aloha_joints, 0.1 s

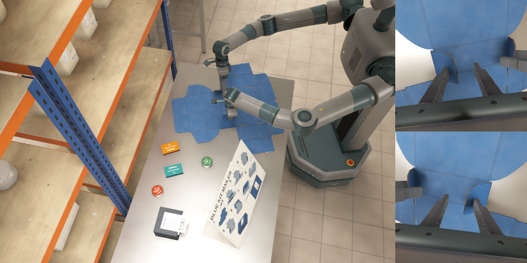R joints 72 14 -60 59 -103 91 -143, 756 -55 72, -1 31 -95, 4 -95 -31, 60. L joints 85 22 -90 64 -80 74 -139, 753 92 71, 0 -31 -95, 3 -95 31, 60. Torso joints 688. Base. Camera 959 1126 1626, -2 -52 -86, -99 11 -5
[1.475, 0.386, -1.569, 1.109, -1.392, 1.292, -2.433, 0.47, 1.258, 0.247, -1.054, 1.036, -1.805, 1.580, -2.494, 0.47, 0.688, 0.000, 0.000, 0.000]

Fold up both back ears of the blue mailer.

[1.414, 0.388, -1.541, 1.116, -1.384, 1.215, -2.454, 0.47, 1.197, 0.248, -1.026, 1.048, -1.791, 1.502, -2.506, 0.47, 0.686, 0.001, 0.000, 0.000]
